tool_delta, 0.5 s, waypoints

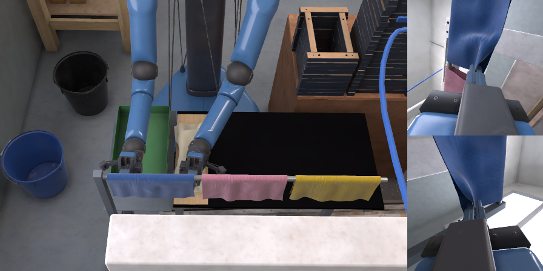R -230 1294 628, -5 -50 -86, 2 -86 50, 6. L -26 1303 633, -13 -50 -86, -7 86 -50, 2. Base. Camera 1542, 1 85 53, 100 -1 0

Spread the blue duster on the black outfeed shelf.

R500532483511500500499 L502466489489500501498 B500500500
